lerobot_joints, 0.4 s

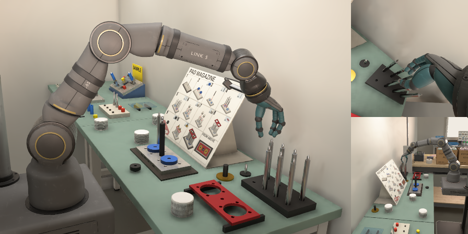R joints 15 24 -4 81 16 40 -22, 590 -139 1034, -1 0 -100, 100 -9 -1, 25, tips 13 21 105, 20 57 106, 6 58 106. Torso joints 525. Base. Camera -48 -817 1340, 45 85 -29, 89 -46 3
{"j1.pos": 15.3, "j2.pos": 24.4, "j3.pos": -4.5, "j4.pos": 80.7, "j5.pos": 15.7, "j6.pos": 40.0, "j7.pos": -22.4, "grip.pos": 30, "thumb_x.pos": 13.2, "thumb_y.pos": 20.6, "thumb_z.pos": 104.5, "index_x.pos": 19.7, "index_y.pos": 57.4, "index_z.pos": 105.6, "middle_x.pos": 5.6, "middle_y.pos": 58.2, "middle_z.pos": 105.9, "t1.pos": 525.1, "forward.pos": 0.0, "left.pos": 0.0, "turn_left.pos": 0.0}

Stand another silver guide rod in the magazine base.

{"j1.pos": 15.3, "j2.pos": 26.1, "j3.pos": -5.3, "j4.pos": 80.9, "j5.pos": 15.3, "j6.pos": 37.6, "j7.pos": -20.9, "grip.pos": 31, "thumb_x.pos": 13.3, "thumb_y.pos": 20.1, "thumb_z.pos": 104.3, "index_x.pos": 19.7, "index_y.pos": 57.7, "index_z.pos": 105.2, "middle_x.pos": 5.6, "middle_y.pos": 58.9, "middle_z.pos": 105.5, "t1.pos": 525.2, "forward.pos": 0.1, "left.pos": -0.1, "turn_left.pos": 0.0}
